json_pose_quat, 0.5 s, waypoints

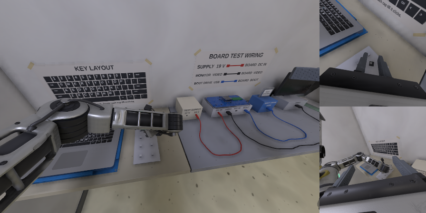R 228 -252 382, 62 78 -7, 78 -62 -11, 110. L 513 1 49, 61 49 -63, 63 -78 0, 30. Base. Camera 127 -14 435, 81 -12 -57, -15 -99 0
{"right": {"position": [0.228, -0.252, 0.382], "rotation": [0.332, -0.675, -0.282, -0.595], "gripper": 0.110}, "left": {"position": [0.513, 0.001, 0.049], "rotation": [0.145, -0.850, -0.300, -0.408], "gripper": 0.030}, "base": [0.000, 0.000, 0.000]}

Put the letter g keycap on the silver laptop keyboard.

{"right": {"position": [0.228, -0.251, 0.383], "rotation": [0.333, -0.675, -0.282, -0.595]}, "left": {"position": [0.512, -0.005, 0.044], "rotation": [0.148, -0.849, -0.305, -0.406]}}
